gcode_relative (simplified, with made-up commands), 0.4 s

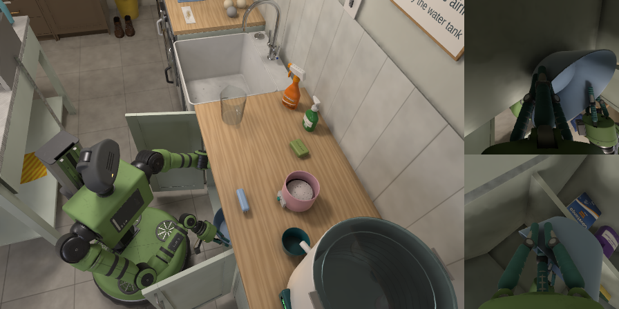R 480 174 573, 77 19 -61, -56 -26 -78, 12. L 504 372 567, 22 -38 -90, 73 -54 40, 7. Camera 684 -251 1969, -25 52 -82, 87 49 4

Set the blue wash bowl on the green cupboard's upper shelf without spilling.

T1 G91 G1 X61.9 Y29.9 Z-3.8 A-0.3 B0.2 C6.1 S0.0
T2 G91 G1 X39.9 Y30.6 Z-3.6 A-0.3 B0.3 C6.3 S0.0
